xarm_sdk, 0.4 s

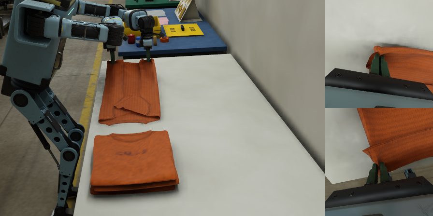R 326 129 882, 0 1 -100, 0 -100 -1, 8. L 525 127 882, 1 -1 -100, 1 -100 1, 3. Base. Camera 528 -2080 1584, 3 91 -41, 100 -4 -3
right.set_servo_cartesian([326.3, 128.8, 881.8, -179.5, -0.2, 0.2])
right.set_gripper_position(64)
left.set_servo_cartesian([525.0, 127.2, 882.2, 179.3, -0.3, 0.4])
left.set_gripper_position(22)
base.move(0.0, 0.0, 0.0)

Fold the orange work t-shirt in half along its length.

right.set_servo_cartesian([326.1, 132.4, 912.7, -179.5, -0.1, 0.2])
right.set_gripper_position(55)
left.set_servo_cartesian([525.4, 130.4, 913.7, 179.3, -0.2, 0.3])
left.set_gripper_position(6)
base.move(-0.2, -0.1, 0.0)
